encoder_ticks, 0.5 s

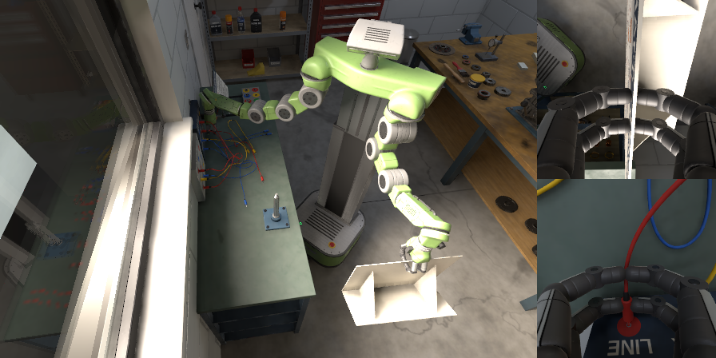R joints 72 44 10 44 141 119 23, 270 -758 45, 4 -3 -100, 71 71 1, 0, tips 19 -7 130, 18 6 131, -18 11 128, -18 -10 128. L joints 46 -19 90 45 113 156 -67, 365 491 147, 0 1 -100, 70 72 1, 0, tips 18 13 129, 18 -2 128, -18 -2 129, -18 13 129. Torso joints 670. Base. Camera 1071 376 1250, -48 -41 -78, -64 77 -1
2868,2549,2165,2553,3655,3402,2307,0,19,-7,130,18,6,131,-18,11,128,-18,-10,128,2571,1836,3068,2561,3337,3818,1286,0,18,13,129,18,-2,128,-18,-2,129,-18,13,129,670,0,0,2048

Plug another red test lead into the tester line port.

2860,2602,2130,2508,3676,3362,2336,1,19,14,112,18,-25,102,-18,-18,106,-18,18,105,2570,1835,3069,2564,3337,3818,1288,0,18,2,122,18,14,115,-18,15,114,-18,-5,117,670,0,0,2048
